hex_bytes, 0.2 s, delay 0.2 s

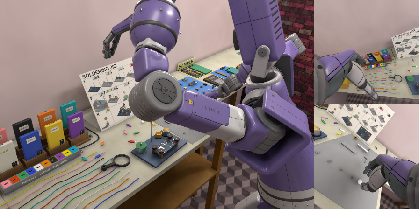R 291 823 1303, 0 100 0, -76 0 64, 29, tips 15 25 124, 23 69 126, 6 69 125, -10 40 66. L -78 336 834, 0 100 0, 94 0 -34, 96, tips 15 12 123, 21 -106 124, 4 -106 125, -13 -107 122. Base. Camera 877, 1 52 85, 100 -3 0

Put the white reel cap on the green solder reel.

80A7FD84D800800800B28800800800800800800800800800800800800800800800800800800000800800800800800800800800800800800800800800800
